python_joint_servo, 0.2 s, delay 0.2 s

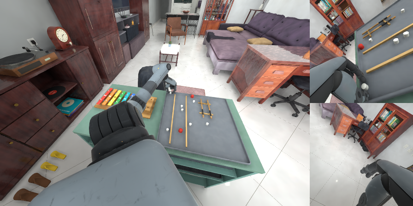R joints -31 69 75 126 94 -99 12, 335 -503 364, 0 0 -100, 100 0 0, 96, tips 17 -13 122, 29 106 123, 6 107 125, -18 107 121. L joints 15 45 26 69 62 -83 -53, 518 599 22, 0 -1 -100, -90 44 0, 8, tips 17 -29 123, 25 -64 125, 6 -43 74, -13 -40 67. Torso joints 600. Base. Head 62 46. Camera 87 70 576, 33 61 -72, 88 -47 0
right.servo_j([-0.539, 1.202, 1.308, 2.203, 1.647, -1.724, 0.201])
right.gripper.move(0.096)
right.move_thumb(0.017, -0.013, 0.122)
right.move_index(0.029, 0.106, 0.123)
right.move_middle(0.006, 0.107, 0.125)
right.move_ring(-0.018, 0.107, 0.121)
left.servo_j([0.266, 0.786, 0.455, 1.203, 1.086, -1.444, -0.932])
left.gripper.move(0.008)
left.move_thumb(0.017, -0.029, 0.123)
left.move_index(0.025, -0.064, 0.125)
left.move_middle(0.006, -0.043, 0.074)
left.move_ring(-0.013, -0.040, 0.067)
torso.move(0.600)
base.move(0.000, 0.000, 0.000)
head.move(1.082, 0.802)

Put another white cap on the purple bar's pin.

right.servo_j([-0.539, 1.204, 1.307, 2.203, 1.647, -1.723, 0.203])
left.servo_j([0.270, 0.788, 0.453, 1.195, 1.085, -1.443, -0.935])
left.gripper.move(0.000)
left.move_thumb(0.017, -0.037, 0.121)
left.move_index(0.024, -0.056, 0.123)
left.move_middle(0.006, -0.043, 0.071)
left.move_ring(-0.013, -0.040, 0.064)
